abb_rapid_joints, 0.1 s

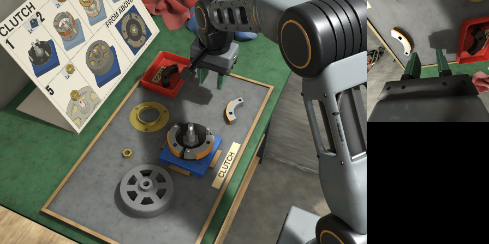R joints 39 33 92 0 54 -129, 447 -315 93, 1 -1 -100, 100 0 1, 36. Torso joints 470. Base. Camera 180 355 822, 29 -56 -78, -90 -44 -2
MoveAbsJ [39.1,33.2,92.2,0.1,54.0,-129.3], vmax, fine, tool0;
g_MoveTo 36.5;
Set_torso [470.1];
Set_base [0.0,0.0,0.0];

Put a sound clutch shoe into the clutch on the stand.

MoveAbsJ [41.9,27.9,102.5,0.0,49.3,-132.0], vmax, fine, tool0;
